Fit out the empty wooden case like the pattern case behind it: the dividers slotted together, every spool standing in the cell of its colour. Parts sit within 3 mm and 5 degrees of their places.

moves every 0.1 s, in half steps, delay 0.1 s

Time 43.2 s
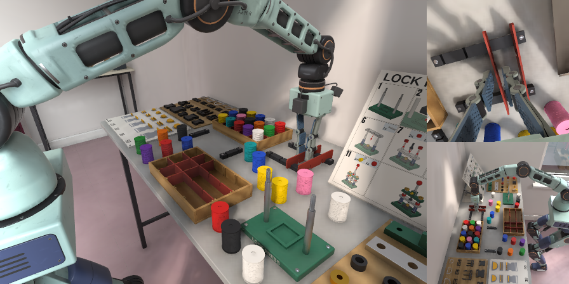C526 R561589419500600499555499416018e495491369

hold
hold
hold
hold
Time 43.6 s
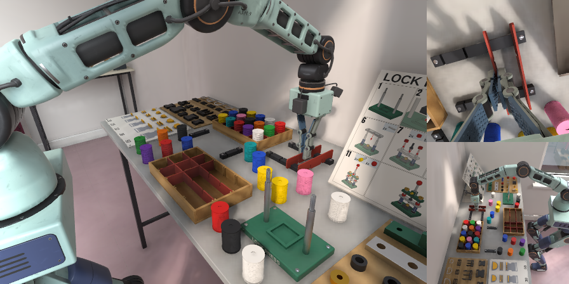C526 R561589419500600499555499416002e495491369

hold
hold
R500488500
R498474499
R490458497e492470485
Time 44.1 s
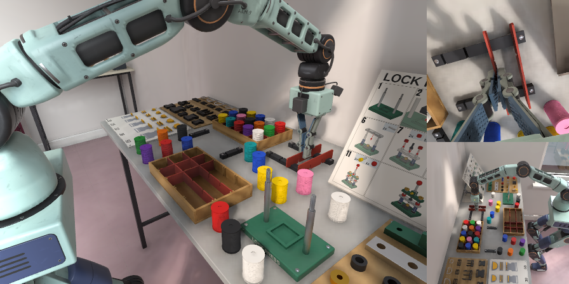C526 R561588419500600499555500416002e495491369

R476450490
R449448481
R424458473502500501500
R409472467
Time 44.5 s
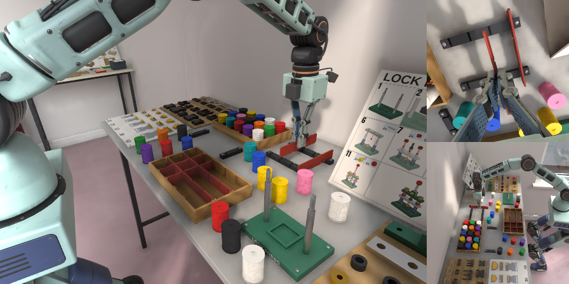C526 R553578416501600500555499416002e491480365

R406484464
R405492463
R404496464
R402500464
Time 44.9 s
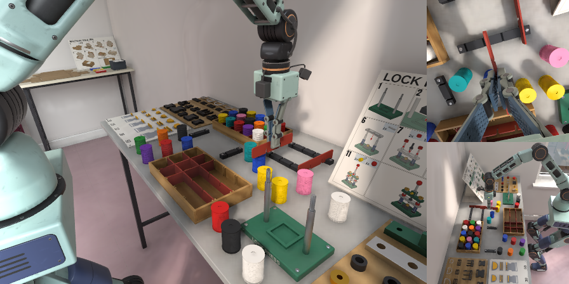C526 R533575408501600500555500416002e480461357

R404500464
R404500464
R404500464
R404502464501498503500
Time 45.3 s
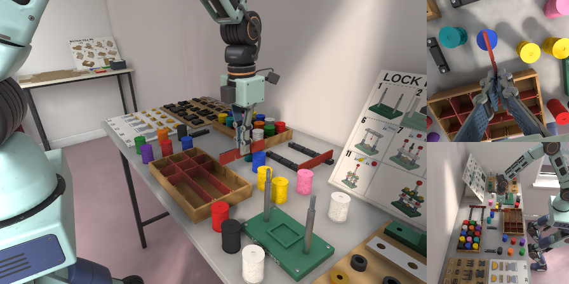C526 R512575400501600500555500416002e467449352

R405506465
R412512466
R422518472
R446524482
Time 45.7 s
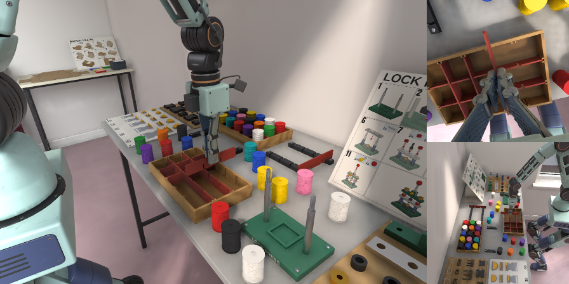C526 R493577393501600501555500417002e455441349

R471524490
R490514497
R498504499499500502500
hold
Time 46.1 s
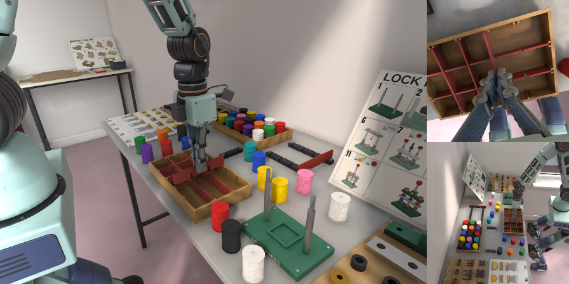C526 R487580391500600500555500417002e454441349

hold
R500502500
R500506500
R500508500
